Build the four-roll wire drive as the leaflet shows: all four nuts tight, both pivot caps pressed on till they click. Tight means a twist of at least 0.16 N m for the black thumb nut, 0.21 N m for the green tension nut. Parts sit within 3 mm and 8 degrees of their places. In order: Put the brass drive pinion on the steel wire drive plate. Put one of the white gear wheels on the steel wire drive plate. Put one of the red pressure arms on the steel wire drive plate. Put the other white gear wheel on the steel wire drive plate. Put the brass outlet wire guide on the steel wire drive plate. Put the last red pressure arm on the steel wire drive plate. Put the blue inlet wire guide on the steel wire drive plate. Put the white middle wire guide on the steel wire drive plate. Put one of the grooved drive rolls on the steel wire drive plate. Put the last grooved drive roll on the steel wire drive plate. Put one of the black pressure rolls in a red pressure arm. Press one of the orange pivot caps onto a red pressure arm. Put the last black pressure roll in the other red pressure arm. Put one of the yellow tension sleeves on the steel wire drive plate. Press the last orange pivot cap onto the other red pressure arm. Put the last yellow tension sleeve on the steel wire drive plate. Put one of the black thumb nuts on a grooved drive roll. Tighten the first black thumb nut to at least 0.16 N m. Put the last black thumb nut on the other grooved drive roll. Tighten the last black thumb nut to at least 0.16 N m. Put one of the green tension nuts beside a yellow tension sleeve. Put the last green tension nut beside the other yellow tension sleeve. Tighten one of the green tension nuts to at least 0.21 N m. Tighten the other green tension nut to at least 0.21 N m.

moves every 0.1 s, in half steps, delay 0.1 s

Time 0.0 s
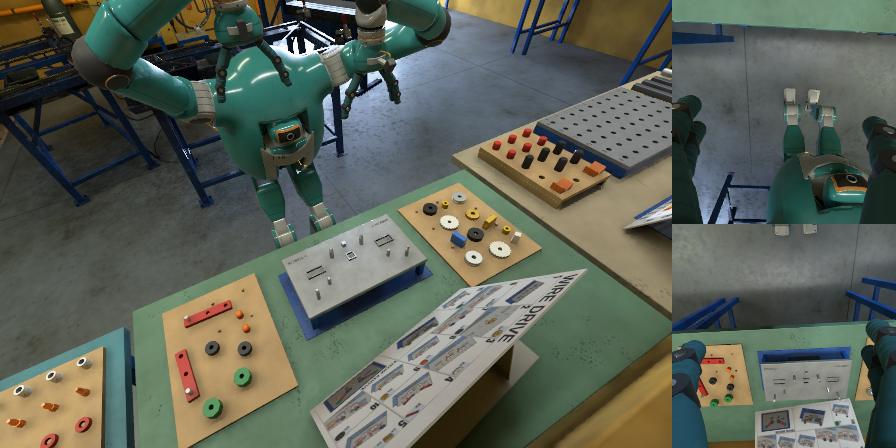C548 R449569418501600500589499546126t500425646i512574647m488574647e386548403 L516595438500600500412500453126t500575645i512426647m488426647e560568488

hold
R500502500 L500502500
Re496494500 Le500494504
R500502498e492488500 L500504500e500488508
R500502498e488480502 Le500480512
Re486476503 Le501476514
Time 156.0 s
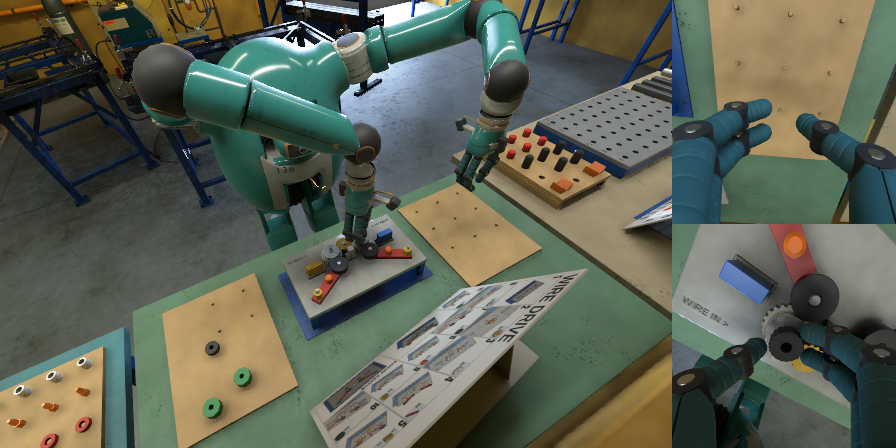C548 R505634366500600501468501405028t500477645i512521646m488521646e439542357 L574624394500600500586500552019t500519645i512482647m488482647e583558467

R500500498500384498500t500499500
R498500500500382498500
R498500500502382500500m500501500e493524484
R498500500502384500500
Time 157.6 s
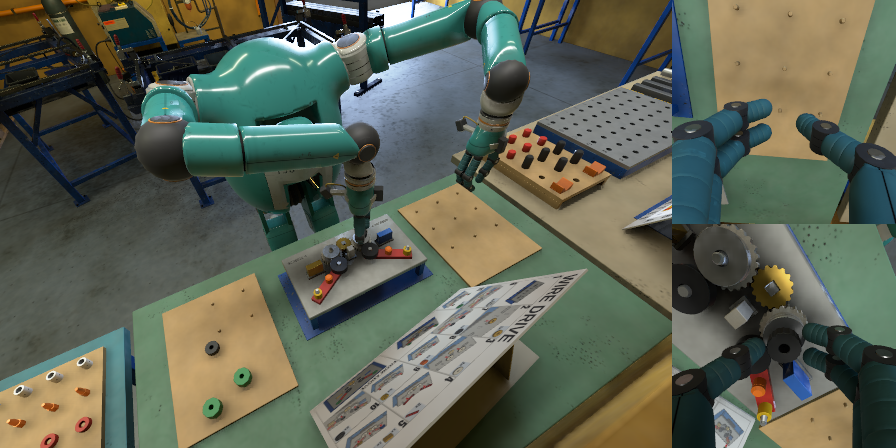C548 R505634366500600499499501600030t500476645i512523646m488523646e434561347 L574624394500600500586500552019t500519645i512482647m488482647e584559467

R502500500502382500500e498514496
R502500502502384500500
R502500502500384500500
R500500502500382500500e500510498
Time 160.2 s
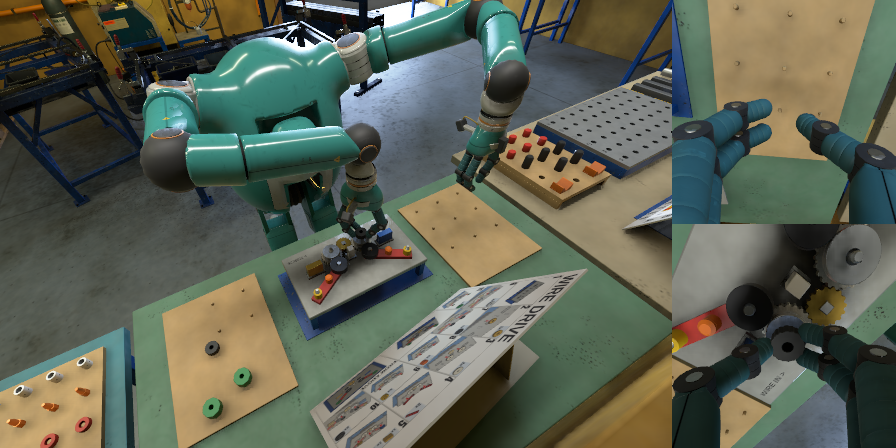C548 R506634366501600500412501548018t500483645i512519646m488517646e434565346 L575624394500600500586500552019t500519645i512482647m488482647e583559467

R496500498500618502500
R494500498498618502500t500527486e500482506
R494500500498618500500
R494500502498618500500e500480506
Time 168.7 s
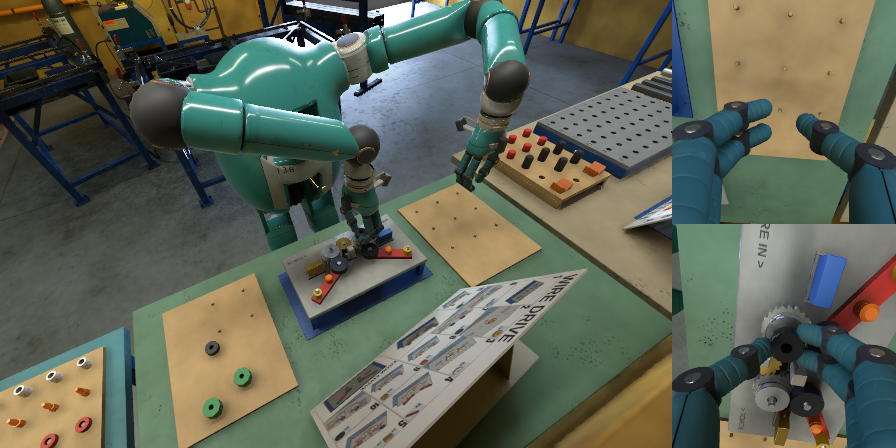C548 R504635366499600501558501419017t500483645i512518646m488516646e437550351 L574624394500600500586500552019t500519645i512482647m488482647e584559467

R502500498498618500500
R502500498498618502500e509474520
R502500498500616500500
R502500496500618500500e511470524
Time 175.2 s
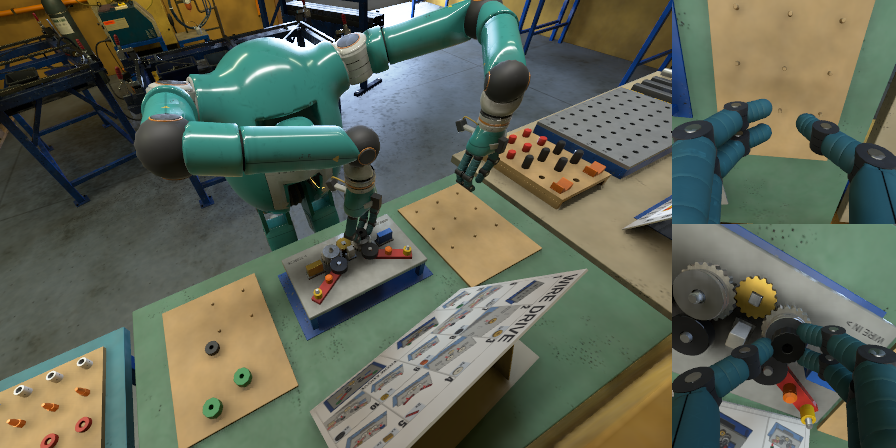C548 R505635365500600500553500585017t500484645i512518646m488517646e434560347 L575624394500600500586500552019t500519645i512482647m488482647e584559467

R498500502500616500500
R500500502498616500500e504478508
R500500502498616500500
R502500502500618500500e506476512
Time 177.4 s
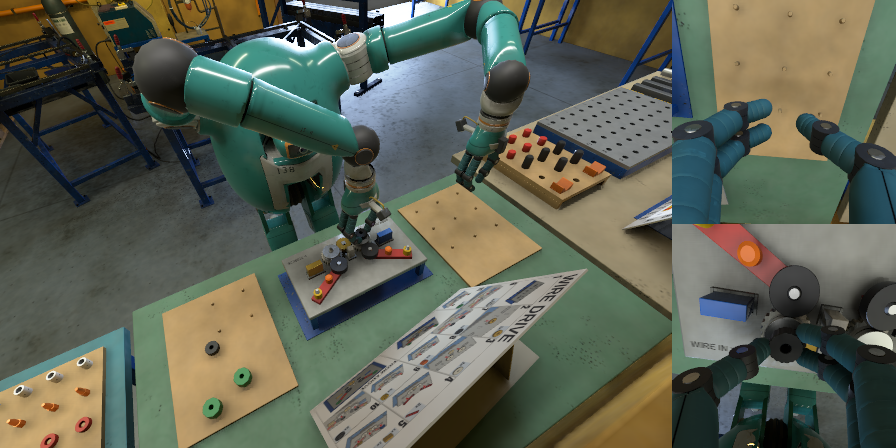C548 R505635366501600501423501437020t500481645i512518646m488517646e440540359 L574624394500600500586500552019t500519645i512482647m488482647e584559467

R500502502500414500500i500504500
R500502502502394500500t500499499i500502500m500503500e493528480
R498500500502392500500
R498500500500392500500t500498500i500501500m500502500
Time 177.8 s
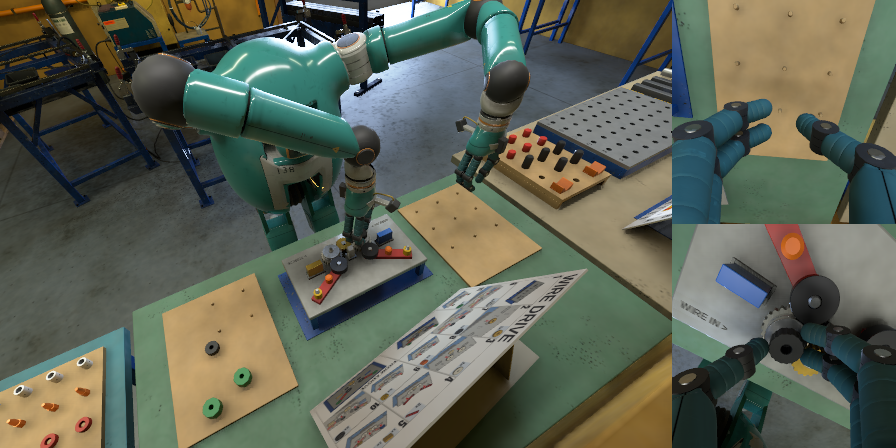C548 R505635366500600501465501406026t500479645i512522646m488521646e439544355 L574624394500600500586500552019t500519645i512482647m488482647e584559467

R498500502500392500500e493524484
R500500500500392500500t500498501
R500500500502392500500e496522488
R500500498502390500500
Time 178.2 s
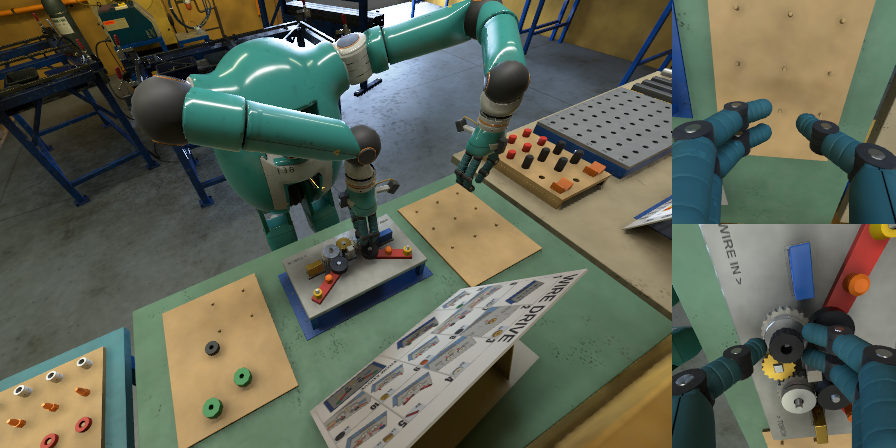C548 R505635366499600501544501410029t500477645i512523646m488523646e437550352 L574624394500600500586500552019t500519645i512482647m488482647e584559467

R498500498500390500500
R498500500500392500500e496516492
R500500500500392500500
R500500500502392500500
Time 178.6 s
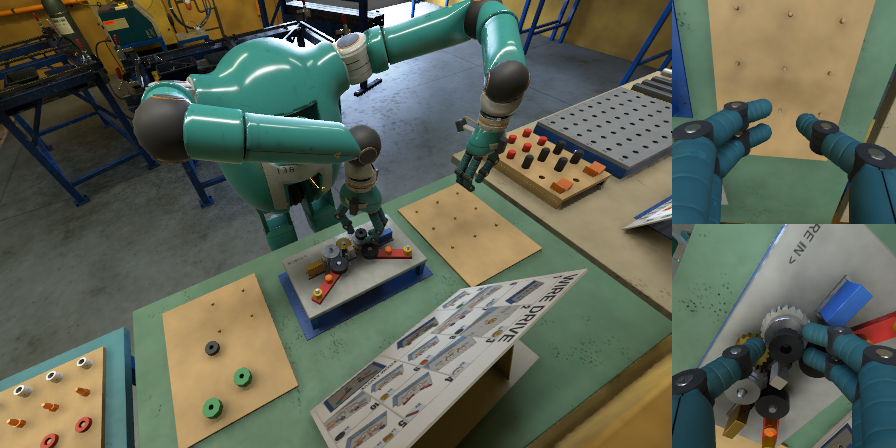C548 R505635366499600500595501470030t500476645i512523646m488523646e436554350 L574624394500600500586500552019t500519645i512482647m488482647e584559467

R500502498502392500500e496516492
R502500498500392500500
R502500500500392500500
R502500500502392500500e496514496
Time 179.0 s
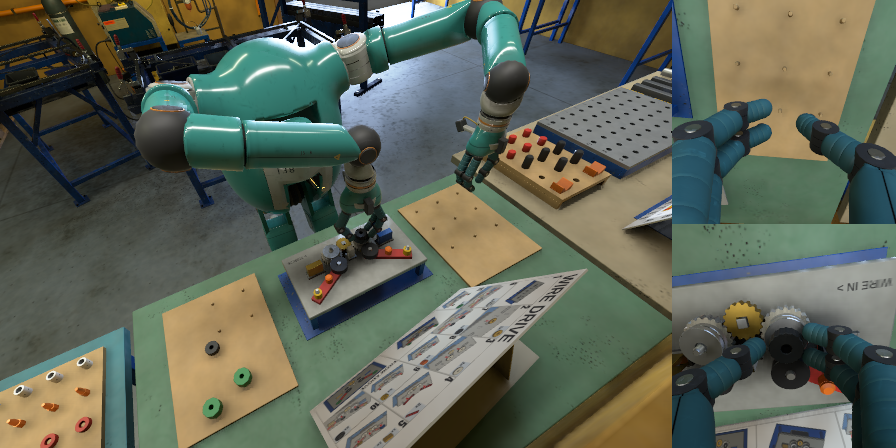C548 R505635366499600499587501549030t500476645i512523646m488523646e435558348 L574624394500600500586500552019t500519645i512482647m488482647e584559467

R500500498502398500500
R502498500500436498500
R500502500500478500500
hold
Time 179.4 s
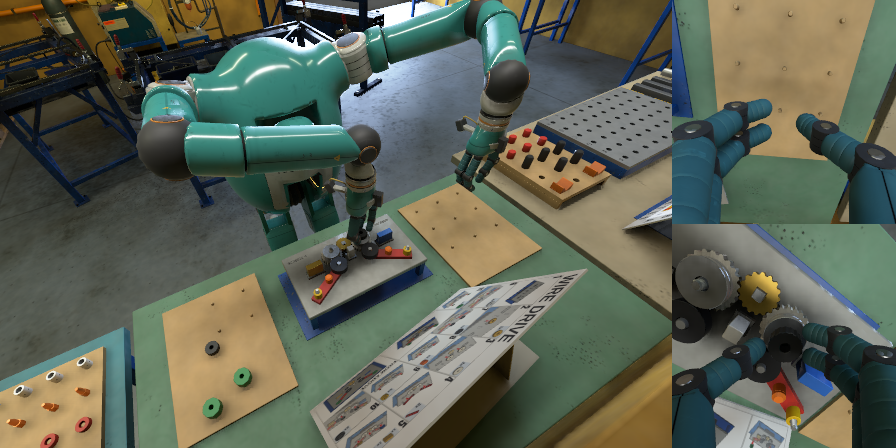C548 R505635365500600499538501592030t500476645i512523646m488523646e435561347 L574624394500600500586500552019t500519645i512482647m488482647e583559467

R500500500500500500500
Rt500504500i500497500m500497500
Rt500505500i500496500m500496500
Rt500505500m500496500
Rt500502500i500496500m500496500
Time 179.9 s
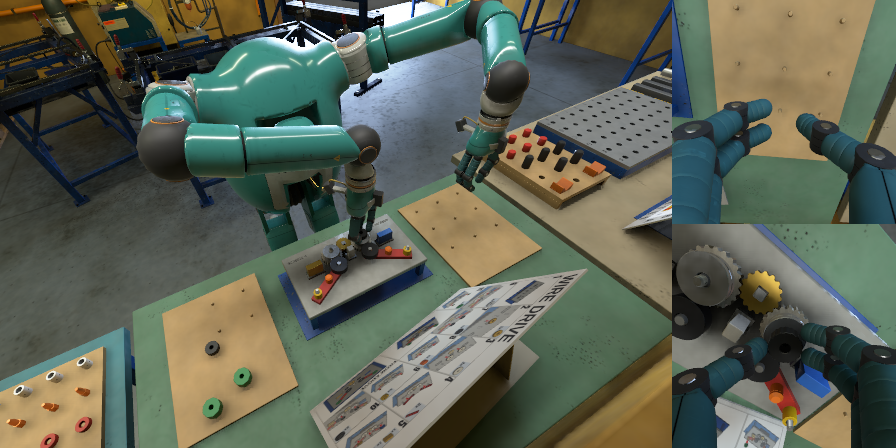C548 R505635365500600499537501593025t500479645i512521646m488521646e435561347 L574624394500600500586500552019t500519645i512482647m488482647e583559467

Rt500499500i500496500m500496500
Ri500501500m500496500
Rt500507498i500497499m500497499
Rt500519493i500489496m500490496
Rt500522491i500485495m500487495
Ri500486495m500486495
R500500502500506500500t500520491i500485494m500485494
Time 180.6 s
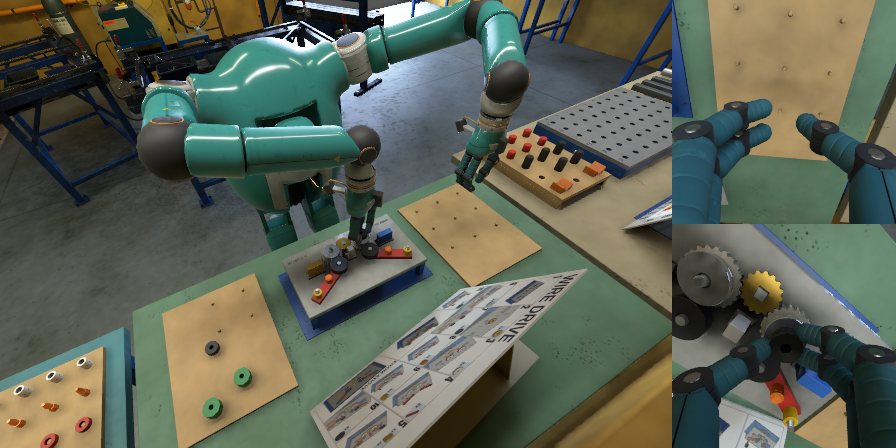C548 R505635365500600499537501593018t500482645i512518646m488517646e435561347 L574624394500600500586500552019t500519645i512482647m488482647e583559467

R500500500500542500500t500521491i500484494m500484494
R498500500498582500500t500521490e504484504
R498500500498602502500t500522490
R498500500500606502500t500523489i500483493m500482493
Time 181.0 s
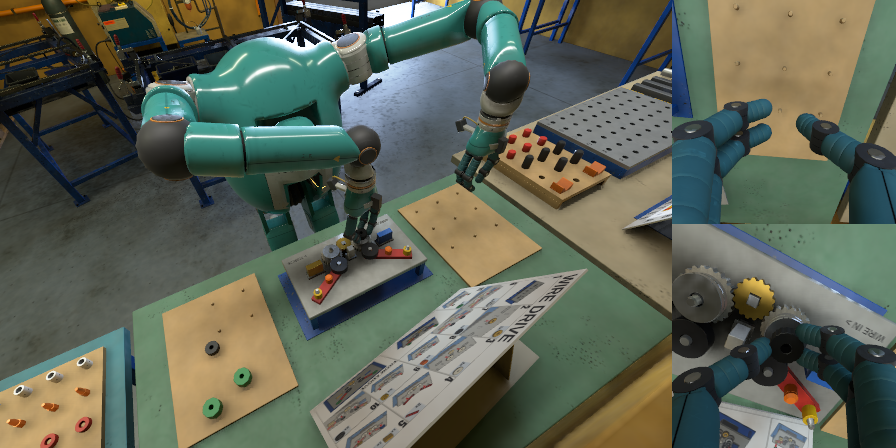C548 R505635365500600499563501577018t500482645i512517646m488517646e435560347 L574624394500600500586500552019t500519645i512482647m488482647e584559467

R498500502500604500500t500525488i500481493m500481492e502482508
R498500502498604500500
R500500502498604500500t500525487i500480492
R500500502500604500500t500526487m500480491e504482506
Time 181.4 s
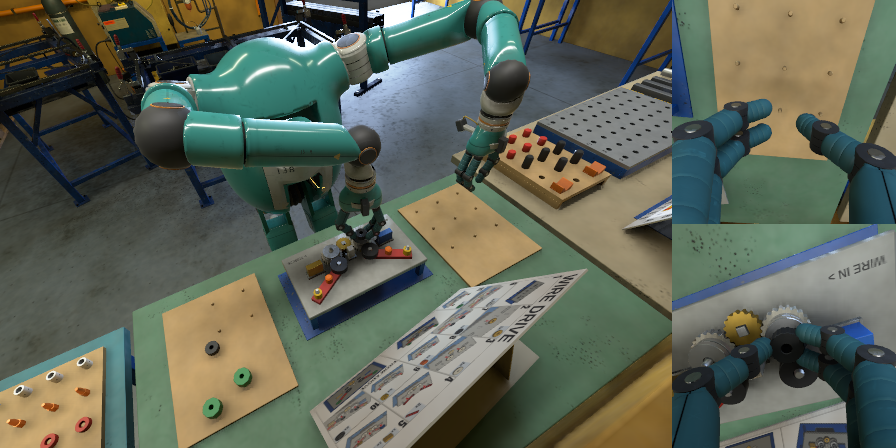C548 R504635366499600500599501510017t500483645i512517646m488517646e436556349 L574624394500600500586500552019t500519645i512482647m488482647e583559467

R500500502500604500500t500527486i500479491m500479491
R500500500500606500500
R500500500500606500500e504478512
R502500500500606500500
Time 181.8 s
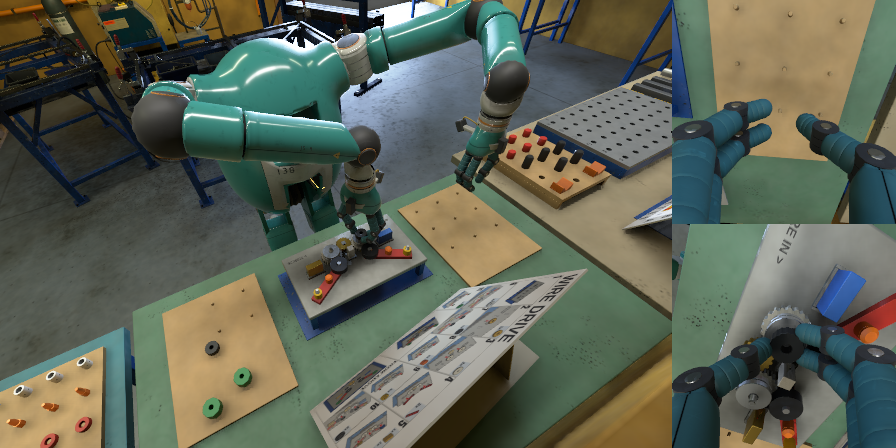C548 R505635366499600501584501446017t500483645i512517646m488517646e436553350 L574624394500600500586500552019t500519645i512482647m488482647e584559467

R502500500498604502500
R502500500500604502500e507478514
R502500498500604500500
R502500498498598500500
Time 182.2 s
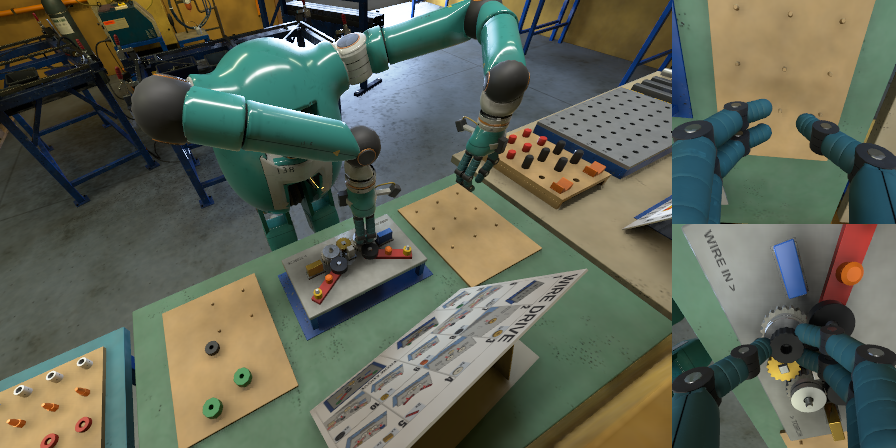C548 R505635366499600501521501402017t500483645i512517646m488517646e438548353 L574624394500600500586500552019t500519645i512482647m488482647e584559467

R500500498498564500500
hold
Ri500483493m500477490
R496500500
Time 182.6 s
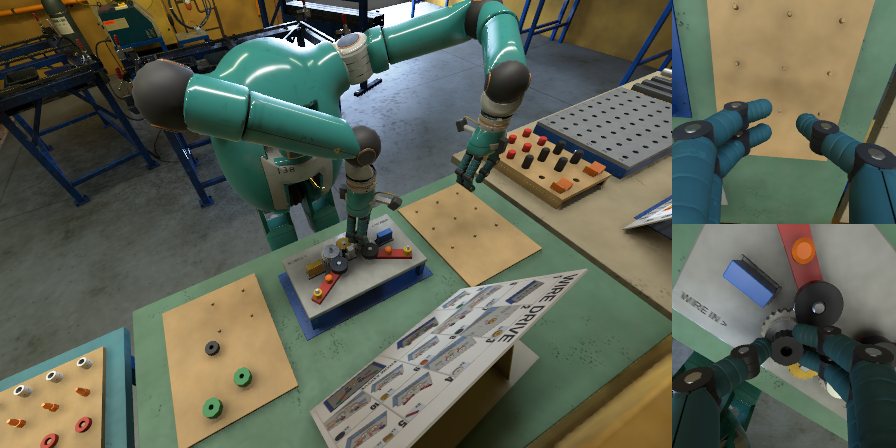C548 R506635366501600501466501406016t500483645i512515645m488518646e438545355 L575624394500600500586500552019t500519645i512482647m488482647e584559467

Rt500521490i500487495m500482493
Rt500507497i500496498m500494498
R496498500t500499500i500501500m500501500
Rt500498500i500502500m500502500
R496496500t500497500i500503500m500503500
R492476498500498500500t500497500i500504500m500504500
R486458493502490500500t500496500i500506500e476476499
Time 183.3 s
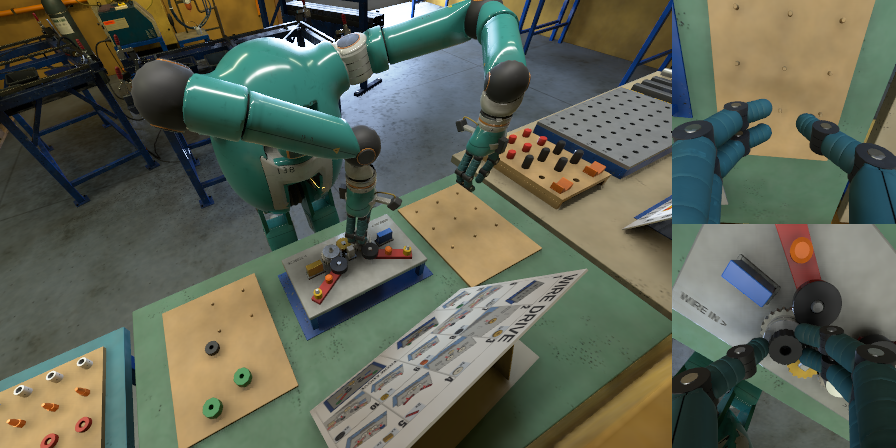C548 R505635366500600501465501406023t500479645i512517646m488520646e438545355 L575624394500600500586500552019t500519645i512482647m488482647e584559467

R457462470502468500500
R428482449500444500500
R411494438500432500500i500502501
R407498434500430500500e407510468
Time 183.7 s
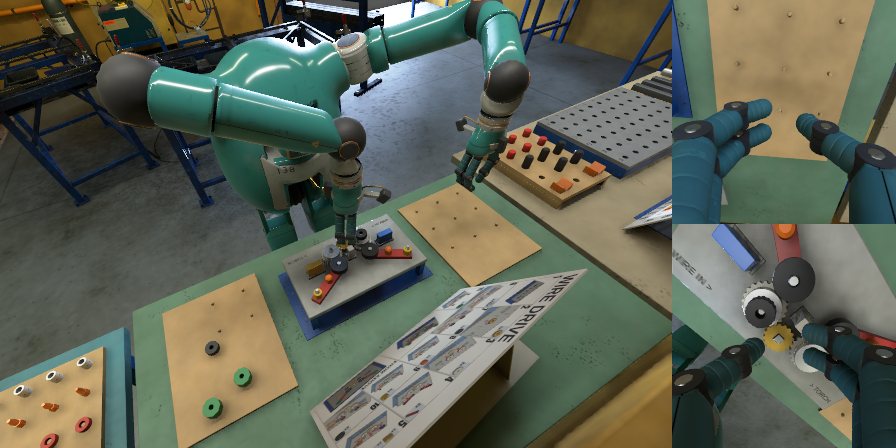C548 R496628360501600501487501401031t500475646i512523646m488523647e427542351 L575624394500600500586500552019t500519645i512482647m488482647e584559467

R407500436500430502500e405510476
R407500438502430502500e405516480
R409502438502430500500e405520486
R409504436500428500500e410520492
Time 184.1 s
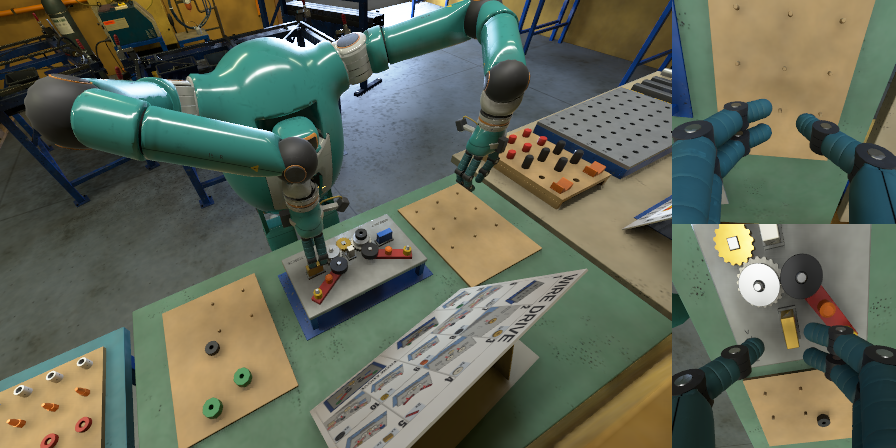C548 R476628346500600501538501408032t500475645i512524647m488524647e406545345 L575624394500600500586500552019t500519645i512482647m488482647e583559467

R409510436500428500500e414520497
R409520438500430502500e422526499
R411526438500428500500e426524505
R413534439500428500500
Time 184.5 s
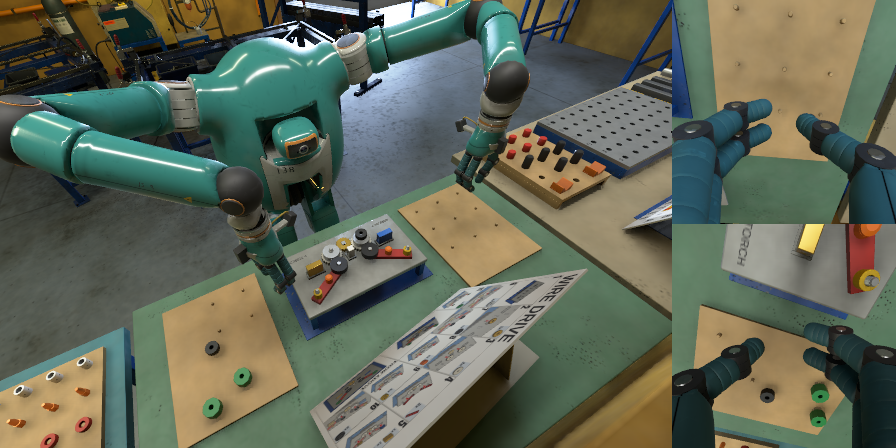C548 R456630332499600501580501439032t500475645i512524647m488524647e387550344 L574624394500600500586500552019t500519645i512482647m488482647e584559467

R416540441500430500500
R416542441500428500500
R418542441500430500500
R422540443500434500500
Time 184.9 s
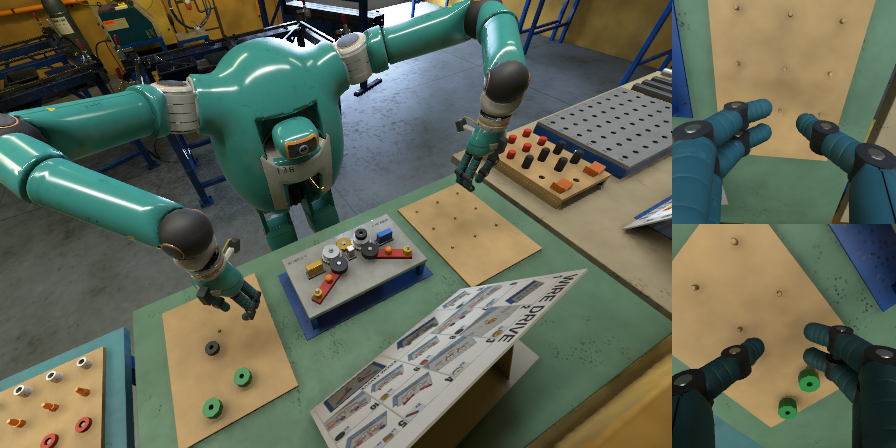C548 R437638319499600501599501488032t500475645i512524647m488524647e373556346 L574624394500600500586500552019t500519645i512482647m488482647e584559467

R436532457498446500500e472514509
R457522470498462500500
R479510485500480500500
hold
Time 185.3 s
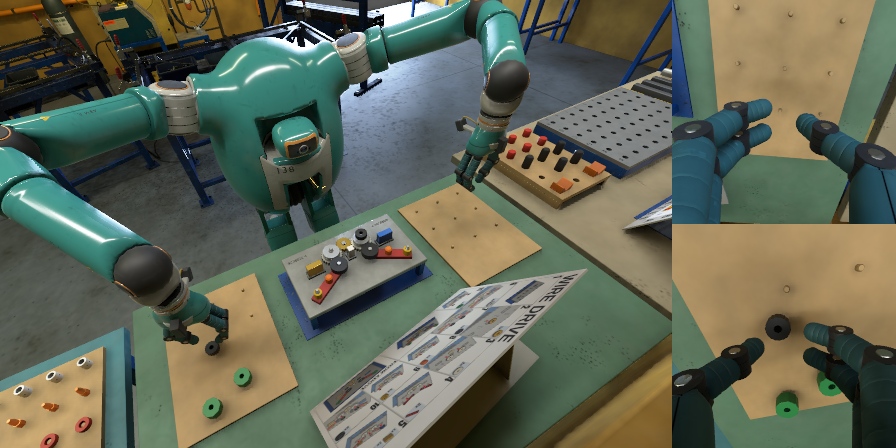C548 R424645310499600500597501525032t500475645i512524647m488524647e366560348 L574624394500600500586500552019t500519645i512482647m488482647e583558467

R500500500
hold
R500502500t500498500i500502500m500503500
R498516500498500500500
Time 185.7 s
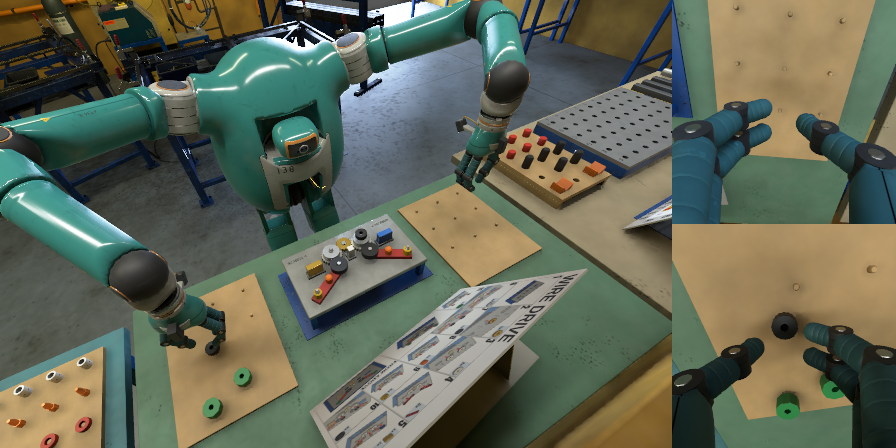C548 R423646309499600500595501530032t500475646i512524647m488524647e366560348 L574624394500600500586500552019t500519645i512482647m488482647e583559467

R498532500498500498500t500498500m500502500
R498542502
R498542500
R498532500
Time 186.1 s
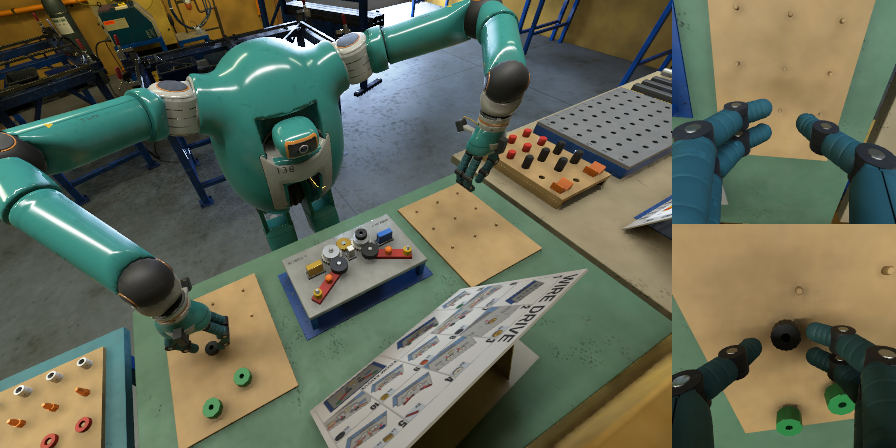C548 R422653309500600499595501530036t500473646i512526647m488526647e366563347 L574624394500600500586500552019t500519645i512482647m488482647e583559467

R500520500
R500510500
hold
hold
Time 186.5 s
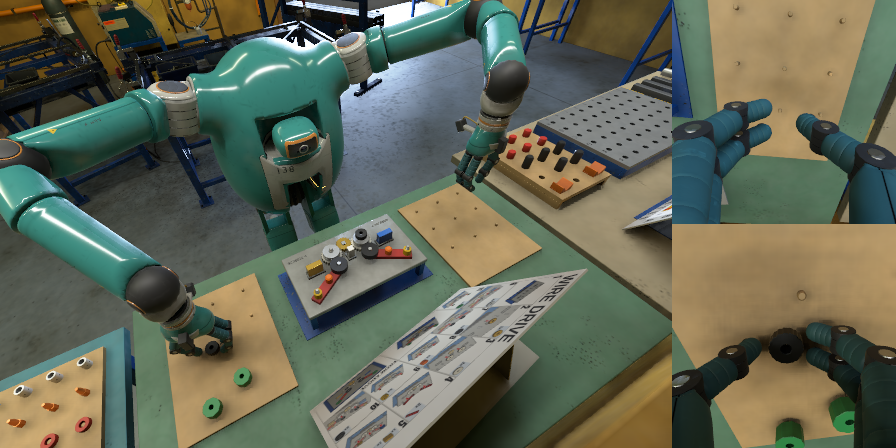C548 R422657309500600499595501530036t500473646i512526647m488526647e367565346 L574624394500600500586500552019t500519645i512482647m488482647e583559467

Rt500504500i500495500m500496500
Rt500505500m500495500
Rt500505500i500495500m500495500
Rt500505500i500494500m500495500
Rt500505500i500495500m500495500
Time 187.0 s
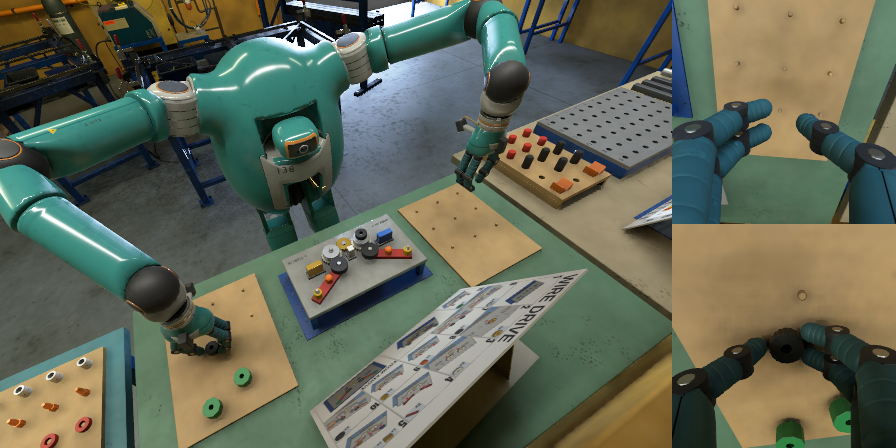C548 R422657309500600499595501530026t500478645i512521647m488521647e367565346 L574624394500600500586500552019t500519645i512482647m488482647e583559467

Rt500505500i500494500m500495500
Rt500501500i500499500m500499500
Rt500511496i500491497m500492497
Rt500521490i500484493m500484493
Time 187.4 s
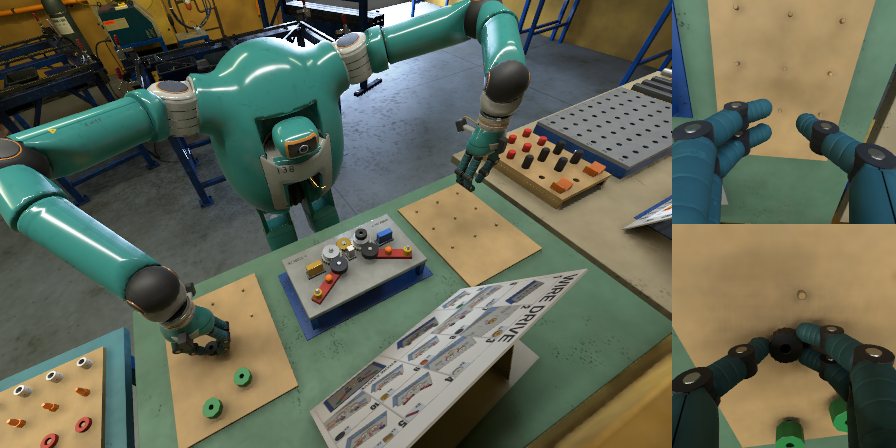C548 R422656309500600499595501530022t500480646i512518647m488519647e367565346 L574624394500600500586500552019t500519645i512482647m488482647e583559467

Rt500528485i500478490m500478490
Rm500479491
R500496500t500526487i500478490m500479491
R500476500
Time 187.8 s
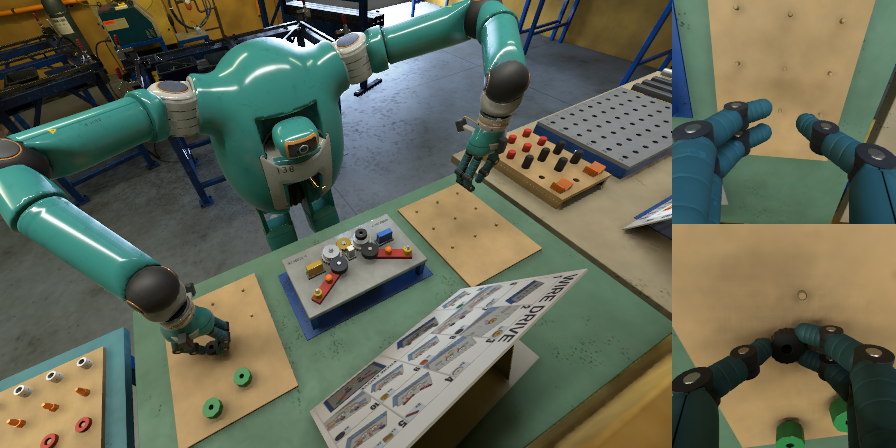C548 R422657309500600499595501530017t500483644i512517646m488517646e367565346 L574624394500600500586500552019t500519645i512482647m488482647e583559467

R504454502500496498500
R519434513500478498500e494468510
R537426527500456500500
R556438540500434500500
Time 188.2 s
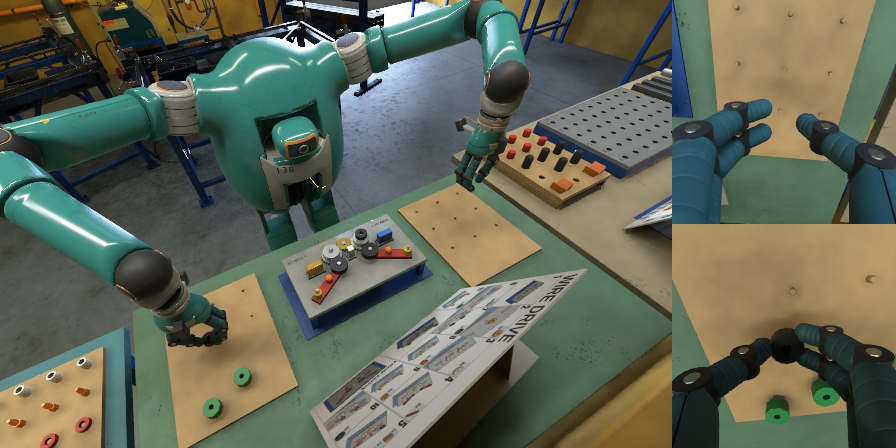C548 R425645311501600499591500541017t500483644i512517646m488517646e365561348 L574624394500600500586500552019t500519645i512482647m488482647e583559467

R568456549500420500500
R574464555500412500500
R574466555500412500500e543484486
R574466555502412500500e549482486
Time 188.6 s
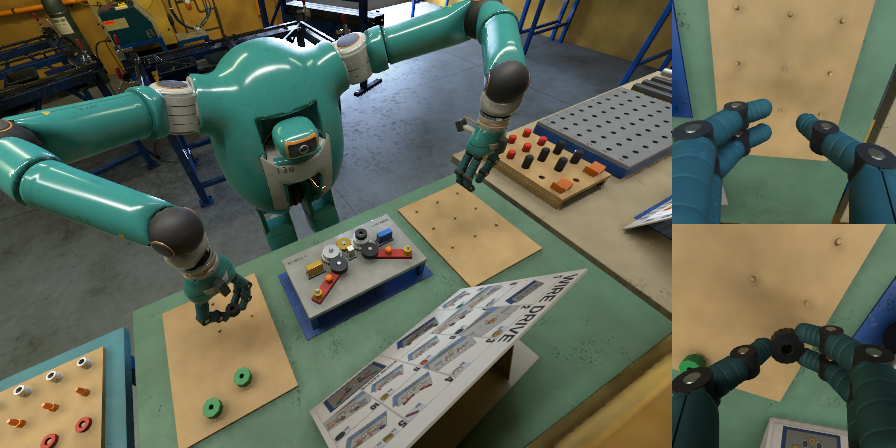C548 R437637320501600499559500581017t500483644i512517646m488517646e370558347 L574624394500600500586500552019t500519645i512482647m488482647e583559467

R574468555502412500500e553486486
R576472553500412500500e557492486
R576478555500412500500e562496487
R578486557502410500500e568500487
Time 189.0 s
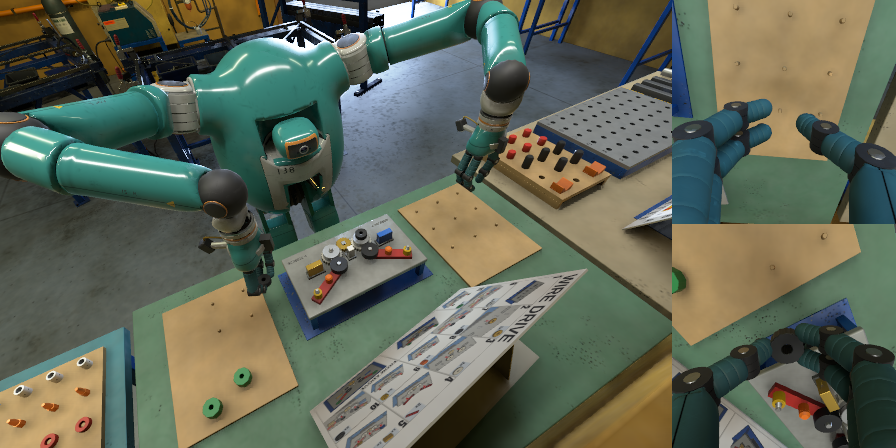C548 R454630332501600499497501600017t500483644i512517646m488517646e381554344 L574624394500600500586500552019t500519645i512482647m488482647e584559467

R578492557502410498500e572502489
R578500559502412498500e578504491
R578498557500412498500
R578498557500412500500
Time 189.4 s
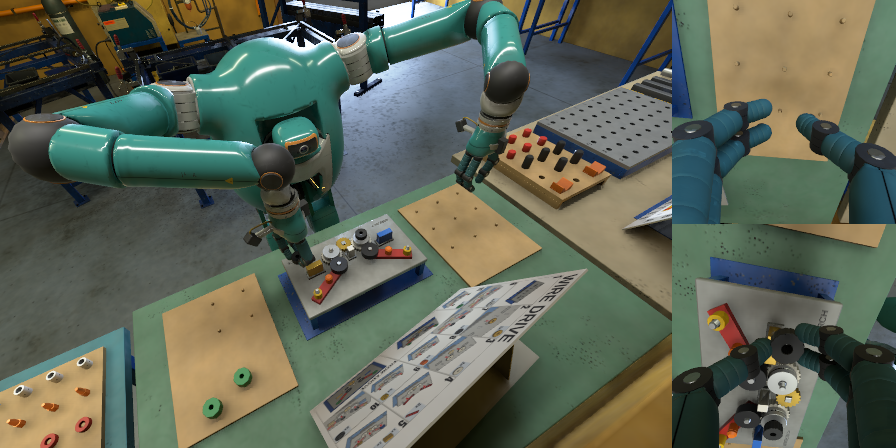C548 R473628346501600501429500571017t500483644i512517646m488517646e397555341 L574624394500600500586500552019t500519645i512482647m488482647e584559467

R572504553500418500500
R554514538500442498500
R529524523500468498500
R510520510500486500500
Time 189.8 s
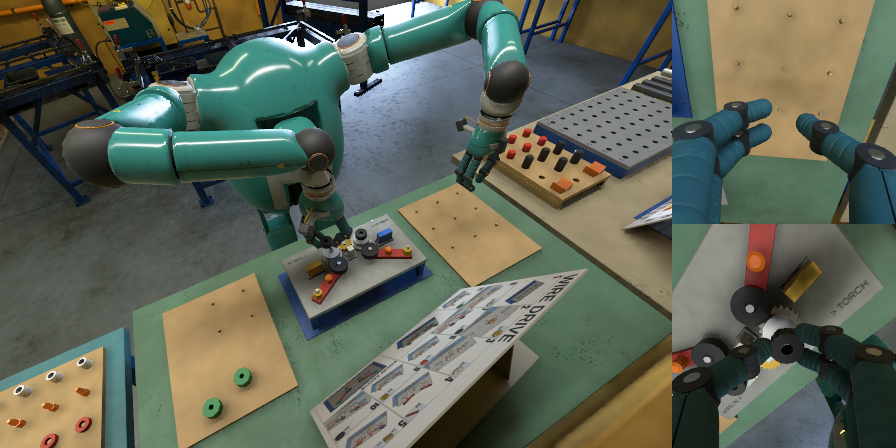C548 R487629356501600501404500527017t500483644i512517646m488517646e413558341 L575624394500600500586500552019t500519645i512482647m488482647e584559467

hold
hold
hold
R502506498500500498500
R502512498
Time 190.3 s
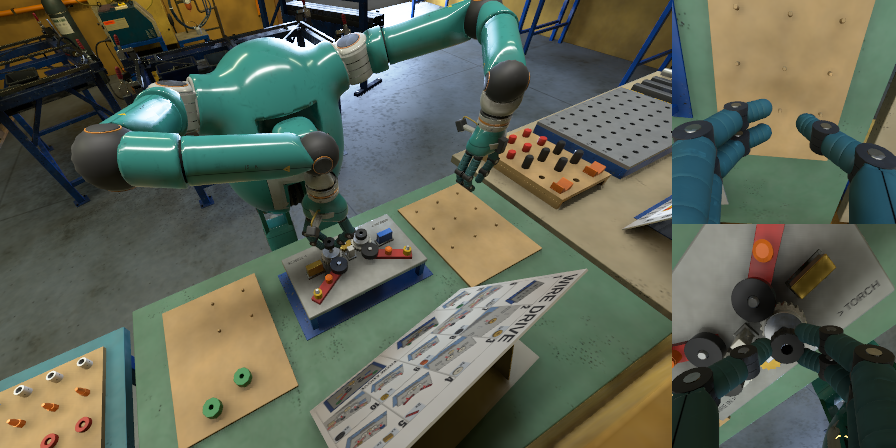C548 R487631356501600501403500523017t500483644i512517646m488517646e415560341 L574624394500600500586500552019t500519645i512482647m488482647e584559467

R502514498e502500500
R500512500
R500506500
hold
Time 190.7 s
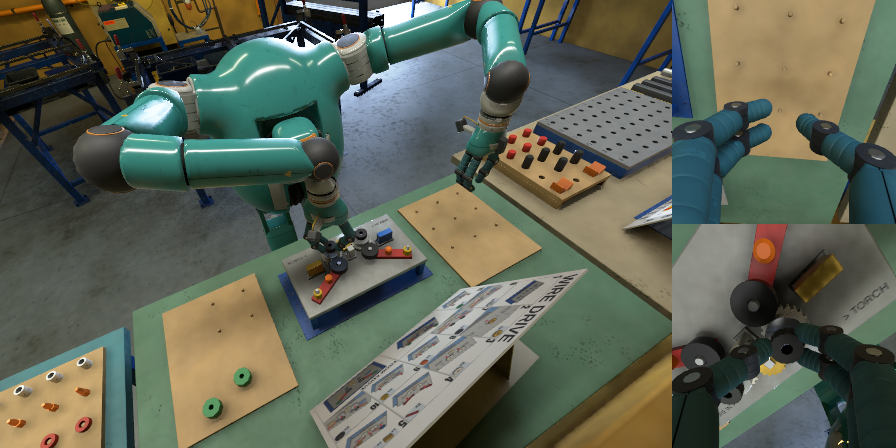C548 R488634356501600501403501523017t500483644i512516646m488517646e416560341 L575624394500600500586500552019t500519645i512482647m488482647e584559467

hold
hold
R500502500500508500500
R500502498500546500500
R498502498500588500500
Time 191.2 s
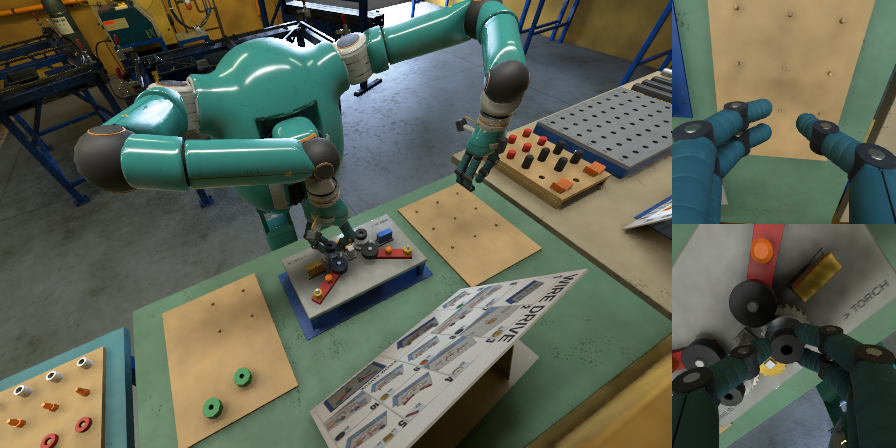C548 R488634356501600501404501529017t500483644i512516646m488517646e416560341 L574624394500600500586500552019t500519645i512482647m488482647e584559467

R498502498500610500500e500484504
R498502498500614500500
R498502498498612500500
R498502498498612500500e504482506
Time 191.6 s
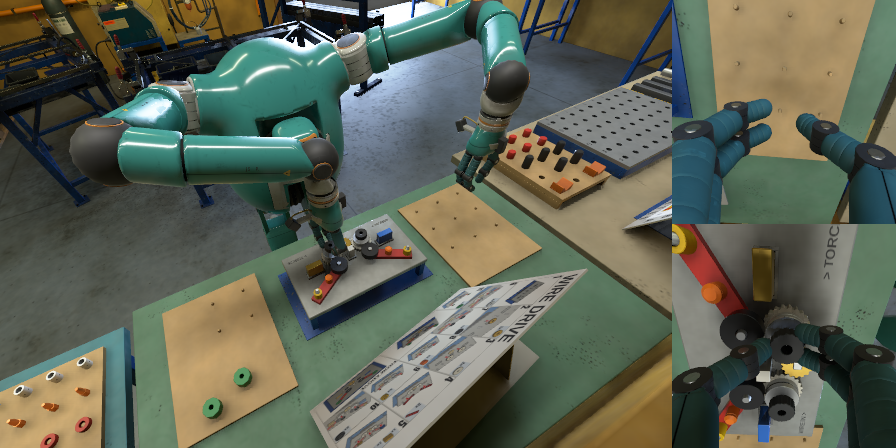C548 R487634356501600500454500589017t500483644i512516646m488517646e416558342 L574624394500600500586500552019t500519645i512482647m488482647e584559467

R498502498500612500500
R498502500500612500500e504480508
R498502500498612500500
R498502500498612502500
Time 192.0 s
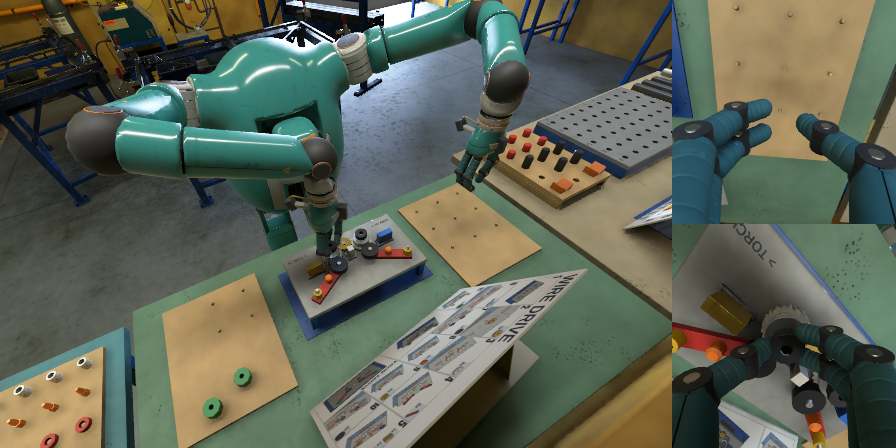C548 R487634356501600499534500594017t500483644i512516646m488517646e416554343 L574624394500600500586500552019t500519645i512482647m488482647e584559467

R498502500500614500500e508482508
R500502500500614500500
R500502500498612500500e510478512
R500502500498612502500
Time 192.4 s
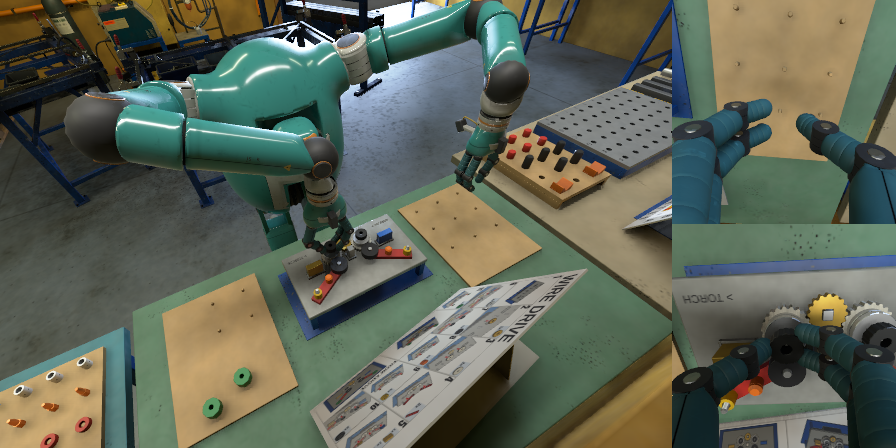C548 R487634356500600499593500537017t500483644i512516646m488517646e418550344 L574624394500600500586500552019t500519645i512482647m488482647e584559467

R500502500500612502500e512478512
R500502500500612500500
R500502500498612500500
R500502498498612502500e513478515
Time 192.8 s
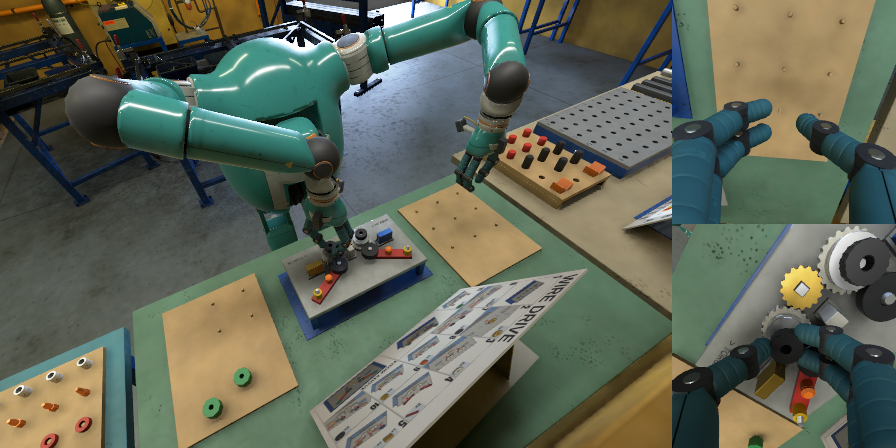C548 R487634357499600499594500466017t500483645i512516646m488517646e420546347 L574625394500600500586500552019t500519645i512482647m488482647e584559467

R500502498500614502500
R500502498500612500500e513476517
R500502498500612500500
R500502498500612502500
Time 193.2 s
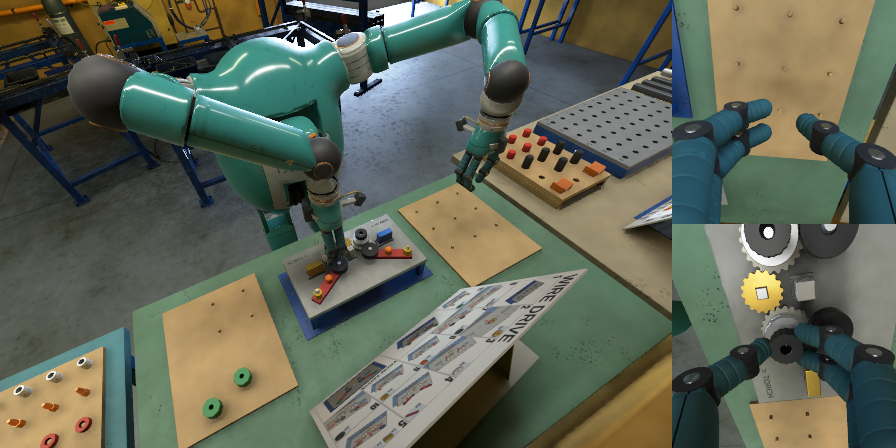C548 R487634357499600500528501404017t500482645i512516646m488517646e422541350 L575624394500600500586500552019t500519645i512482647m488482647e583559467

R500502496500612502500e517474519
R500502496498614500500
R500502496498614500500
R500502496500606500500e517474525
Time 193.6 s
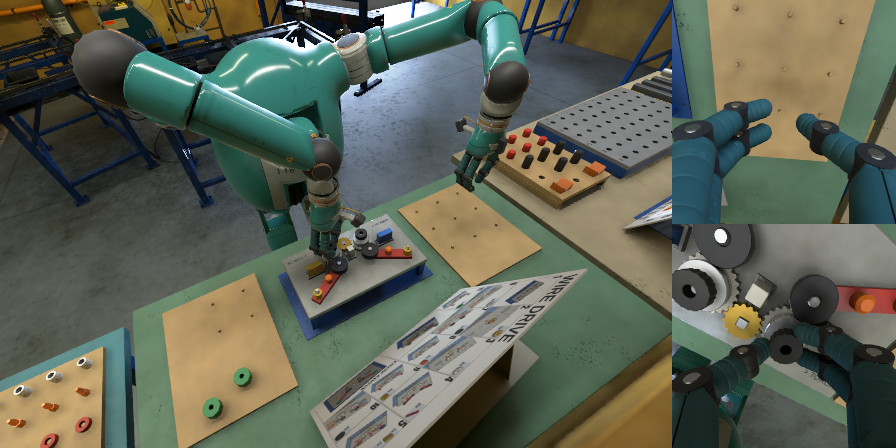C548 R488634357500600501447501415017t500482645i512516646m488517646e425535354 L575624394500600500586500552019t500519645i512482647m488482647e584559467

R500502496500566500500
hold
hold
hold
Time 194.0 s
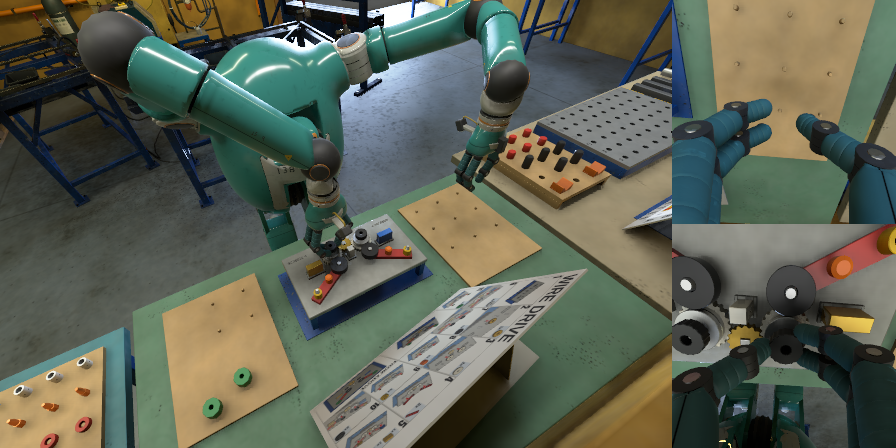C548 R488634357500600501418501443017t500482645i512516646m488517646e428532358 L575624394500600500586500552019t500519645i512482647m488482647e584559467

R498500498t500520491i500484493m500484494
Rt500507497i500494498m500494498
Rt500499500i500501500m500501500
R500500498500492502500t500499500i500502500m500502500
R500498502500452500500t500498500i500504500m500504500
R500498504502408500500
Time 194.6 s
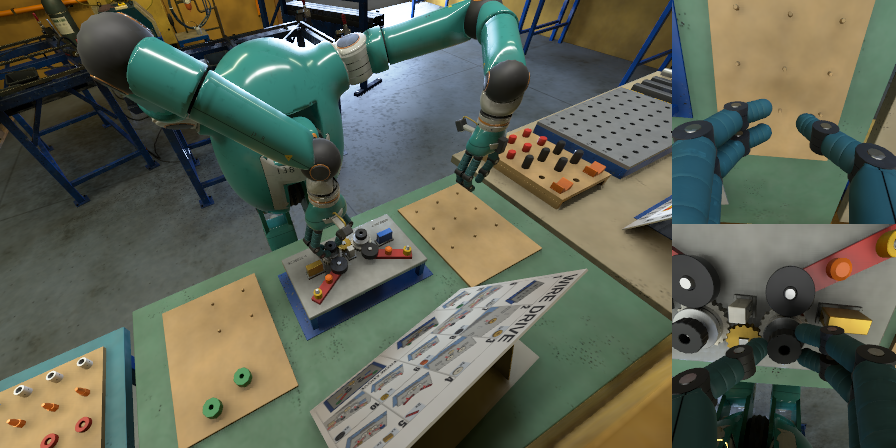C548 R488634357500600501422500437022t500479645i512518646m488518646e428532358 L574624394500600500586500552019t500519645i512482647m488482647e584559467

R500500504502388500500t500498500e485528475
R500500502502384500500t500499500
R500500502500382500500i500502500m500501500e487526481
R500500500500382498500
